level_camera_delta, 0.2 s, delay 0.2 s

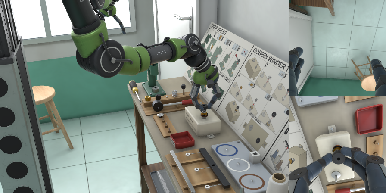R 177 582 1151, -3 100 -1, -99 -3 -14, 15, tips 0 -17 145, 12 14 146, -12 15 147. L -211 466 1817, 0 100 0, -98 0 -20, 126, tips 0 75 145, 12 -74 147, -12 -74 147. Base. Camera 689, -3 42 91, 100 6 0

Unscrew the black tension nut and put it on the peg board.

R500493500501459499485t500514494i500492497m500490496 L500500500
